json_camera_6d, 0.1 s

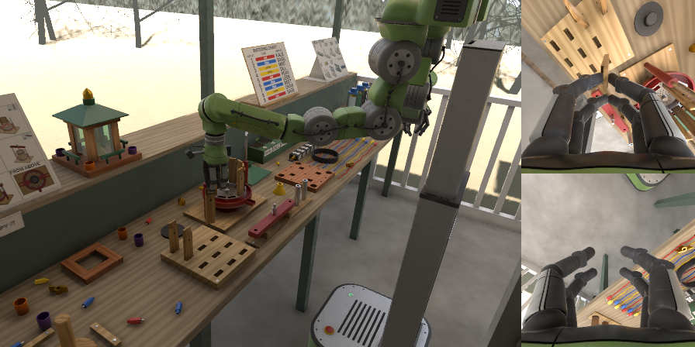R 742 -201 1797, -4 90 44, -98 4 -18, 35, tips 18 -26 147, 18 26 147, -18 26 147, -18 -26 147. L -143 41 1167, -5 90 44, -40 -42 81, 2, tips 18 5 147, 18 -13 147, -18 -5 146, -18 6 146. Base. Camera 785, 5 -90 -44
{"right": {"position": [0.742, -0.201, 1.797], "rotation": [0.184, 0.444, -0.877, -0.982, 0.043, -0.184], "gripper": 0.035, "thumb": [0.018, -0.026, 0.147], "index": [0.018, 0.026, 0.147], "middle": [-0.018, 0.026, 0.147], "ring": [-0.018, -0.026, 0.147]}, "left": {"position": [-0.143, 0.041, 1.167], "rotation": [-0.914, 0.136, -0.382, -0.402, -0.419, 0.814], "gripper": 0.002, "thumb": [0.018, 0.005, 0.147], "index": [0.018, -0.013, 0.147], "middle": [-0.018, -0.005, 0.146], "ring": [-0.018, 0.006, 0.146]}, "base": [0.000, 0.000, 0.000]}

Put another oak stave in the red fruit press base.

{"right": {"position": [0.742, -0.201, 1.797], "rotation": [0.183, 0.445, -0.877, -0.982, 0.042, -0.184], "gripper": 0.036, "thumb": [0.018, -0.026, 0.147], "index": [0.018, 0.026, 0.147], "middle": [-0.018, 0.026, 0.147], "ring": [-0.018, -0.026, 0.147]}, "left": {"position": [-0.137, 0.008, 1.214], "rotation": [-0.987, 0.031, -0.155, -0.153, -0.442, 0.884], "gripper": 0.000, "thumb": [0.018, -0.005, 0.143], "index": [0.018, 0.002, 0.141], "middle": [-0.018, 0.007, 0.140], "ring": [-0.018, -0.005, 0.141]}, "base": [0.000, 0.000, 0.000]}
